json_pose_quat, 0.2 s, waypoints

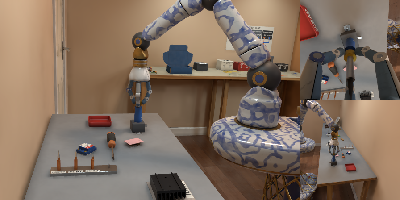R 491 -218 130, -1 0 -100, -83 56 1, 28, tips 0 -22 146, 19 10 147, -19 11 147. Base. Camera 485 1044 458, -3 -97 -25, -100 2 5
{"arm": {"position": [0.491, -0.218, 0.130], "rotation": [0.002, 0.469, -0.883, -0.002], "gripper": 0.028, "thumb": [0.000, -0.022, 0.146], "index": [0.019, 0.010, 0.147], "middle": [-0.019, 0.011, 0.147]}, "base": [0.000, 0.000, 0.000]}

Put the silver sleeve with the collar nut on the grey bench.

{"arm": {"position": [0.491, -0.218, 0.136], "rotation": [0.001, 0.468, -0.884, -0.002], "thumb": [0.000, -0.021, 0.146]}}
